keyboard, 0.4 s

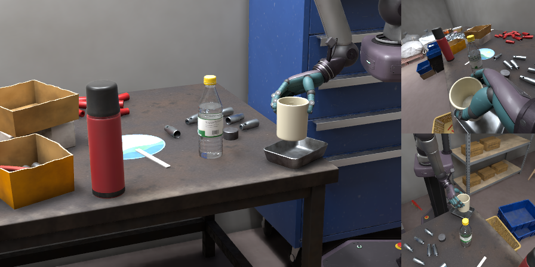R 247 581 1767, -26 64 -72, -94 0 34, 80, tips 14 -1 124, 21 94 126, 4 94 125, -12 92 121, -28 103 103. Camera 737, -1 35 94, 100 1 0

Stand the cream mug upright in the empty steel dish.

> d6 f9 w4 x15 thumb 1 0 0
